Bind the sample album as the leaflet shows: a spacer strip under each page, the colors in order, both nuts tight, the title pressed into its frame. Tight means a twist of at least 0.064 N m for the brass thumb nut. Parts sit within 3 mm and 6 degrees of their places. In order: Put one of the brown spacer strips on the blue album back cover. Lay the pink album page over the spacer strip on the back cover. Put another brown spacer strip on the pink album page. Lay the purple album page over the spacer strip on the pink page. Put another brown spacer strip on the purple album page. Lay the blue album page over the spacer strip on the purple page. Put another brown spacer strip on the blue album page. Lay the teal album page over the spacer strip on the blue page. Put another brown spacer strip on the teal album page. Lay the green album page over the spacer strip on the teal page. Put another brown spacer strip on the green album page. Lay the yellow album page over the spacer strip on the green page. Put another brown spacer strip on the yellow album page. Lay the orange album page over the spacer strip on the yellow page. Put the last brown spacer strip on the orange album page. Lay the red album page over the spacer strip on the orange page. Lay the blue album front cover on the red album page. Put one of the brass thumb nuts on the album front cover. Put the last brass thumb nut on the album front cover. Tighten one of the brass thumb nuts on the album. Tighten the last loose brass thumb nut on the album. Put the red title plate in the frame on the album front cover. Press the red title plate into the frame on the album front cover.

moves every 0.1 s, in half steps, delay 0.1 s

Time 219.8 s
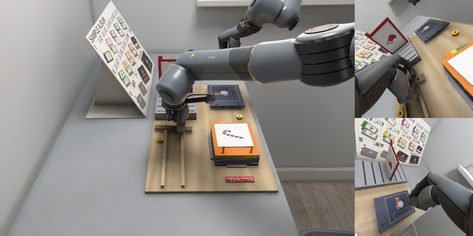C532 R537608509500600500435500576000t516542623i524553625m506551624r487541561e607529557 L498640459502600501505500400006t517470608i525440609m506456568r487460560e559554387

R498498500500502500500t500503499 L500492500t501489495i499510494m500500497r500499498
R490490499500510500500t500500499i500501499m500501500r500500501 L500486500t501488495i499511494m500500497
R482478496502518500500t500494500i501506500m500506500r500499504 L500476500t502488495r500499498
R473470493504526502500t500491500i501508500m500509500r500499505 L500460498m500499499
R466464495504532502500m500508501 L503448494
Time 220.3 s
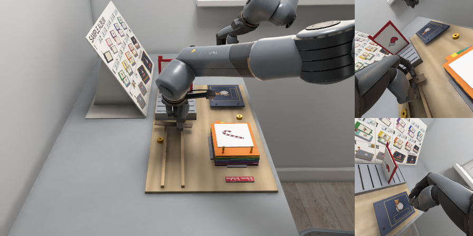C532 R534604508500600501443499582000t516540623i524556625m506553624r487540563e605529556 L498636459502600500505500400006t517470608i525440609m506456564r487458557e558552385

R464462494504536500500 L516440485500498500500
R460462494504536500500i500501500 L533444471500496500500e495436433
R455464491504534502500 L553466453500494500500
R446468493504534502500t501501501i500499500 L570490439500492500500
R430476493504534500500e442500442 L577500435500492498500
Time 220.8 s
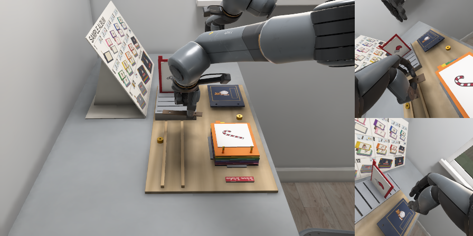C532 R523595507499600504472496596011t516533623i525561625m506560625r487540566e593530547 L507624452501600500508500400006t517470608i525440609m506455564r487458557e557538370

R412482491504532502500 L577500435500492498500
R404492492502526502500 L575502435498492498500e528444439
R408502497502520502500 L577500437498492498500e529442449
R432520499502512502500 L577500437500492498500e533444453
R460530500502506502500 L574504439500492498500e538472445
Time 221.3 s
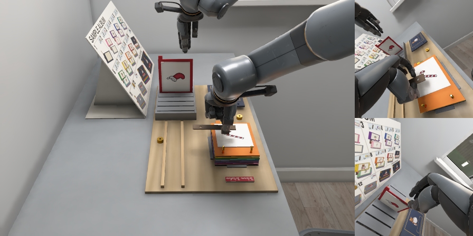C532 R499592505500600506498494600009t517534624i525560625m506560625r487540566e577532528 L528624434501600500517500401006t517470608i525440609m506455564r487458557e565523351

R482520500502502502500 L559510454500494498500e536508443
L541516470500496498500
R500502502 L521512486
hold
hold
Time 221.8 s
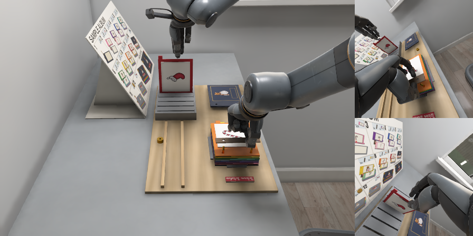C532 R496596505499600507499493600009t517534624i525560625m506560625r487540566e574535522 L540626425502600501521500402006t517470608i525440609m506455564r487458557e573522339

hold
hold
hold
hold
hold
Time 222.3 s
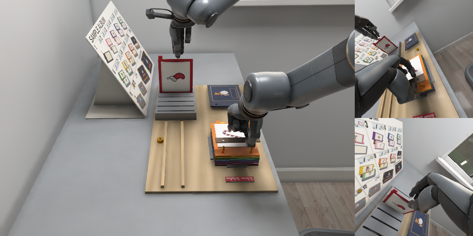C532 R496596505499600507499493600009t517534624i525560625m506560625r487540566e574535522 L539626425502600500521500402006t517470608i525440609m506455564r487458557e573522339

L500500500
R500504500 L498502496500500498500
R500508498 L499504492500500496500e498496504
R498510498 L499504490499502494500e498500504
R498510498 L499504490499502492500e500500500
R500510498 L499502492501502492500
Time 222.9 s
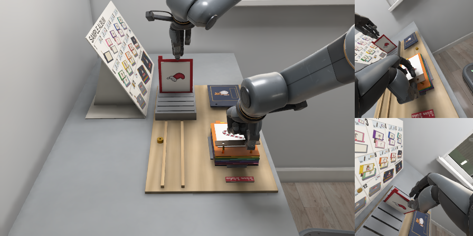C532 R496598505499600507499493600009t517534624i525560625m506560625r487540566e574535522 L539627423506600500520499402006t517470608i525440609m506455564r487458557e572522339

R500510500 L501502494501500494500
R500510500 L502504498
R500510500 L500504502
R500510500 L498504502
R500510502 L498502498
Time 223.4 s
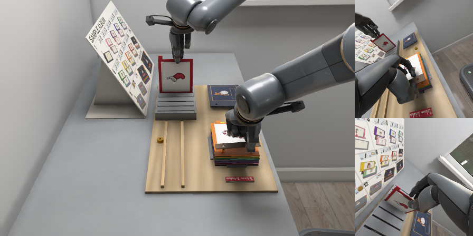C532 R496601505499600507499493600009t517534624i525560625m506560625r487540566e574537521 L539628423509600501520499402006t517470608i525440609m506455564r487458557e572523339

R500510502
R500508500 L500502496
R500508500 L502502496
R500508502 L504502498
R502506502 L504502502
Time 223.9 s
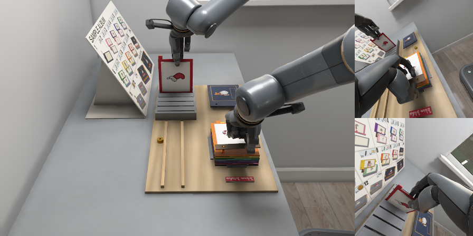C532 R495603505499600507499493600009t517534624i525560625m506560625r487540566e574538521 L539628422509600501520499402006t516470608i525440609m506455564r487458557e572523339

R502506500 L502502504
R500506500
R500506500t500504500i500496500m500496500 L498502502
Rt500506500i499494500m500494500
Ri499494500 L496502500
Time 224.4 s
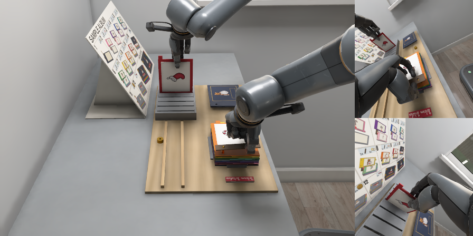C532 R495605505499600507499493600006t517536624i524558625m506558625r487540566e574539521 L539629423509600501520499402006t517470608i525440609m506455564r487458557e572523340

Rt500506500i499494500m500494500 L498500498
Rt501508497i500496498m500497498 L500500496
Rt501514494i499493496m500494496r500500497 L502502496
Rt502520491i499491495m500492494 L504502498
Rt502518492r500500497 L504502500
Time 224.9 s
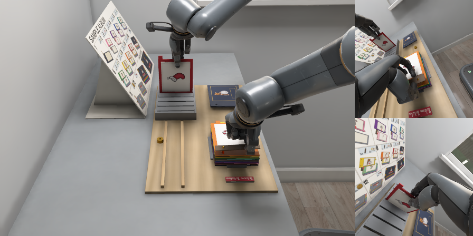C532 R495605505499600507499493600000t517539624i524555625m506555625r487540565e574539521 L539629422509600501520499402006t517470608i525440609m506455564r487458557e572524339

Rt502518493i499490496m500491496r500500497 L502502502
Rr500500497 L500504502500500504500
L498506500499500508500
Rr500500497 L500508500501500510500
L502508500501500508500
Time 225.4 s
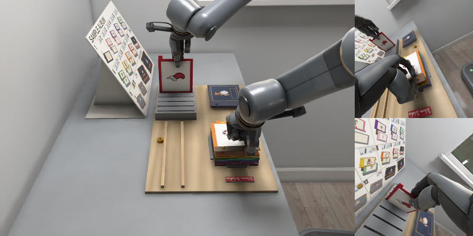C532 R495605505499600507499493600000t517539623i524555625m506555625r487540561e574539521 L539631422505600500520499402006t517470608i525440609m506455564r487458557e572523340

hold
Rt503518493r500501498 L500500500500500502500
hold
hold
Rr500501499
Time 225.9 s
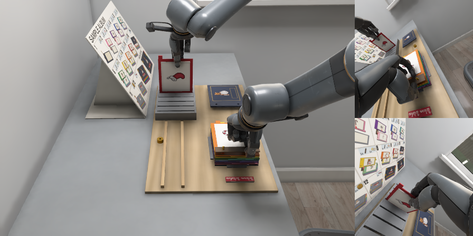C532 R495605505499600507499493600000t517539623i524555625m506555625r487541557e574539521 L539631422502600500520500402006t517470608i525440609m506455564r487458557e572525339

hold
hold
R500476500 Lt502493497i500506497
R504452500 Lt500499500i500501500
R520444500 Lt500501500i500499500
R544456498e518470540 Lt500502500i500498500
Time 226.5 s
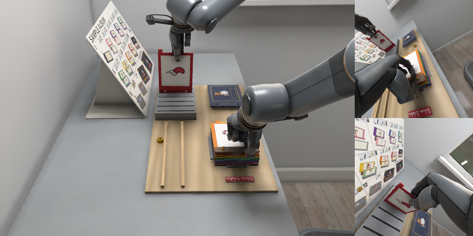C532 R496598505499600507499493600000t517539623i524555625m506555625r487542557e574537522 L539631422502600500520500402006t517470608i525440609m506455564r487458557e572525339

R572474499e531462553 L502494500t500503500i500497500
R597492500e540464562 L502490500t500504500i500495500m500501503r500501503
R609504497494502499500e548472565 L500484500t500502500m500500506r500501505
R603506492488502499500 L498478498m500500506r500502506
R570510481478500498500 L491472487m500500506r500501506
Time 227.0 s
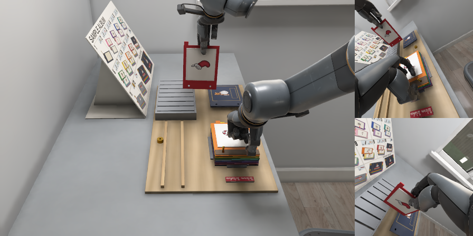C532 R519594504498600504499496600000t517539623i524555625m506555625r487542557e583528536 L539629422502600500520500402012t517474608i526435609m506455568r487459560e573523339

R535512471468500497500 L478466476m500501505r500500505e518480482
R515516467462500496500 L460466454m500501504e525500470
R509516467460500498500 L448470435r500500502e532508463
R510516465460500498500 L445470426t501499500e529510469
R509516467462500498500e524522522 L447472430m500500501e522506478
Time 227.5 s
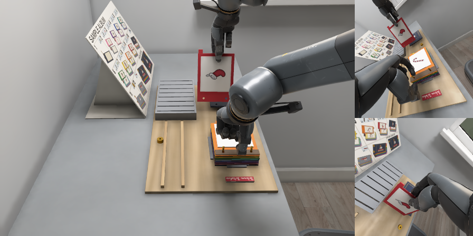C532 R527598496499596473499527596000t517539623i524555625m506555625r487542557e591529546 L530621411502600500520500402012t517474608i526435609m506456574r487460566e578521333

R509516469462500500500e526526523 L455482443
R509516469462500500500 L468496461
R507516469462500500500 L482502478
R507516467460498500500
R509516467460498500500
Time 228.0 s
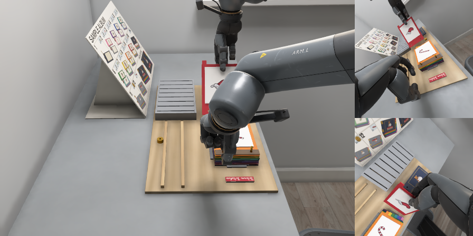C532 R529602485500581441499559581000t517539623i524555625m506555625r487542557e598534551 L521618399502600501520500402011t518473608i526435609m506456575r487460567e582523329

R511518467462500498500
R509518467462500498500
R507518467462500500500
R509520467462500500500
R510520465462500500500
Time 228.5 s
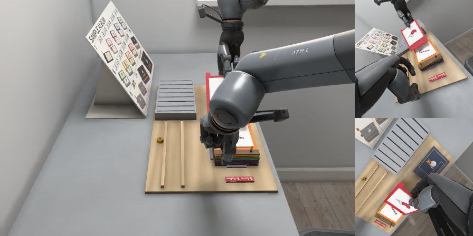C532 R532606475502555417499583555000t517539623i524555625m506555624r487542557e603540554 L521618399502600500520500402011t518473608i526435609m506456575r487460567e582523329

R510520465462500500500
R508522463464500500500
R506528460470500499500e499530494
R504530458480500500500
R502532458490500501500
